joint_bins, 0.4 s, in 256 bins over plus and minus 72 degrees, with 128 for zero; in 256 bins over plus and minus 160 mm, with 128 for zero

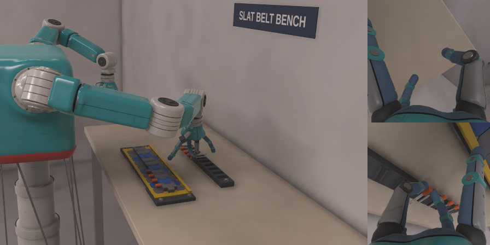R joints 72 31 -66 76 78 -78 -33, 534 -85 51, 7 17 -98, -1 99 17, 8, tips 0 -11 123, 84 0 118, 0 11 124, -80 0 119. L joints 77 99 -89 130 -89 68 -132, 326 399 106, 1 0 -100, -100 -1 -1, 62, tips 0 37 123, 97 0 108, 0 -38 123, -96 0 108. Torso joints 470. Base. Camera 8 -1377 586, 34 90 -29, 94 -35 3

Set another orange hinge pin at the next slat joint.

125 138 126 168 122 118 159 0 128 128 128 129 128 127 128 127 127 127 128 128 128 128 128 128 128 128 128 125 128 128 128 128 128 128 128 128 128 128 128 128 128 128 128 128
